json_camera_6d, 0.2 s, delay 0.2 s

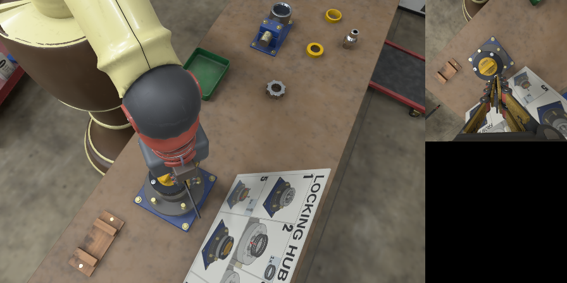R -58 70 556, -2 41 91, 91 -37 18, 4. Camera 726, 1 -40 -91
{"arm": {"position": [-0.058, 0.070, 0.556], "rotation": [-0.410, -0.835, 0.368, 0.912, -0.368, 0.182], "gripper": 0.004}}

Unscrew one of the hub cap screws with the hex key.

{"arm": {"position": [-0.063, 0.070, 0.556], "rotation": [0.447, -0.812, 0.376, 0.895, 0.411, -0.177], "gripper": 0.000}}
